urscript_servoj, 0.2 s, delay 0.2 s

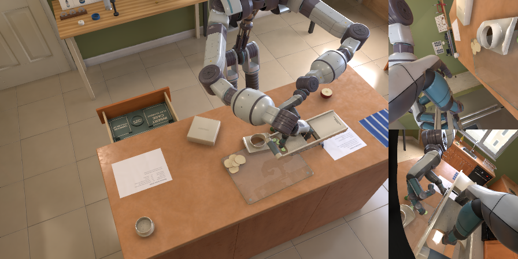R joints 91 36 -62 58 105 -92 -68, 819 -266 434, -2 -4 -100, 0 100 -4, 101, tips 22 -2 154, 29 119 154, 5 119 155. L joints 90 24 -90 99 41 -19 -36, 742 -234 405, 84 -38 -38, 41 91 0, 58, tips 22 -4 153, 21 -111 154, 8 -54 93. Torso joints 549. Base. Camera 1434 -999 1681, -56 23 -79, 43 90 -5
servoj([1.5874, 0.6353, -1.0903, 1.0104, 1.8273, -1.6057, -1.1879]) # right
rq_move(38) # right
set_thumb([0.022, -0.002, 0.154]) # right
set_index([0.029, 0.119, 0.154]) # right
set_middle([0.005, 0.119, 0.155]) # right
servoj([1.5670, 0.4128, -1.5663, 1.7228, 0.7215, -0.3273, -0.6335]) # left
rq_move(130) # left
set_thumb([0.022, -0.004, 0.153]) # left
set_index([0.021, -0.111, 0.154]) # left
set_middle([0.008, -0.054, 0.093]) # left
set_torso([0.549])
set_base([0.000, 0.000, 0.0000])

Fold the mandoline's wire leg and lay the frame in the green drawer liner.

servoj([1.5824, 0.6512, -1.0856, 1.0309, 1.8312, -1.6046, -1.1915]) # right
rq_move(71) # right
set_thumb([0.021, 0.030, 0.155]) # right
set_index([0.029, 0.095, 0.156]) # right
set_middle([0.006, 0.108, 0.154]) # right
servoj([1.5688, 0.4054, -1.5647, 1.7278, 0.7167, -0.3424, -0.6325]) # left
set_thumb([0.019, -0.004, 0.153]) # left
set_index([0.021, -0.112, 0.154]) # left
set_base([-0.010, -0.011, -0.0074])
